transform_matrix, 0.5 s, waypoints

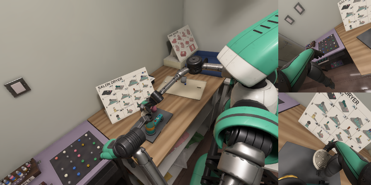R 591 7 68, 1 4 -100, 93 -36 0, 75, tips 15 2 124, 24 91 126, 7 92 125, -10 43 56, -22 42 51. L 445 429 278, 0 0 -100, -100 0 0, 96, tips 15 12 123, 21 -106 124, 4 -106 125, -13 -107 122, -28 -104 102. Base. Camera 164 602 799, 49 -64 -59, -84 -52 -15
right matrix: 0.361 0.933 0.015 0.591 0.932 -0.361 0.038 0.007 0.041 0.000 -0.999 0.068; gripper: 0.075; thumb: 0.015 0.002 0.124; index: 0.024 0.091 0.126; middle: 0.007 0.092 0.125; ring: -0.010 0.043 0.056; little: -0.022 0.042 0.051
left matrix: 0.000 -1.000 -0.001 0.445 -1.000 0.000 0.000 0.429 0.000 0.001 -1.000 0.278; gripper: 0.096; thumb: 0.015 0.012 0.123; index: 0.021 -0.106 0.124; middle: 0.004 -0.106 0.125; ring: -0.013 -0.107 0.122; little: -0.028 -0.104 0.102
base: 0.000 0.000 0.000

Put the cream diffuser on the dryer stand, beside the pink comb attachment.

right matrix: 0.361 0.932 0.015 0.591 0.932 -0.361 0.038 0.007 0.041 0.000 -0.999 0.074; gripper: 0.082; thumb: 0.015 -0.003 0.124; index: 0.024 0.095 0.126; middle: 0.007 0.095 0.125; little: -0.021 0.041 0.051
